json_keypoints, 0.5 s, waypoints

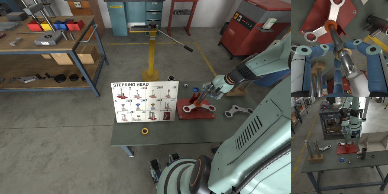R 343 -278 242, 32 1 -95, 95 0 32, 35, tips 0 -22 143, 24 10 145, -27 10 145. Base. Camera 45 192 734, 57 -14 -81, -24 -97 0
{"arm": {"points": [304.3, -278.2, 355.3, 316.6, -277.6, 232.8, 368.9, -277.7, 250.5], "thumb": [0.0, -22.0, 143.2], "index": [23.6, 10.0, 144.9], "middle": [-27.4, 10.2, 145.5]}, "base": [0.0, 0.0, 0.000]}

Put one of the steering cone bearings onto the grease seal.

{"arm": {"points": [279.2, -277.5, 320.0, 324.7, -277.2, 207.1, 359.2, -277.3, 228.3], "thumb": [0.0, -21.5, 143.3], "index": [13.9, 7.6, 141.7], "middle": [-14.3, 8.5, 141.6]}, "base": [-0.1, -0.2, 0.000]}
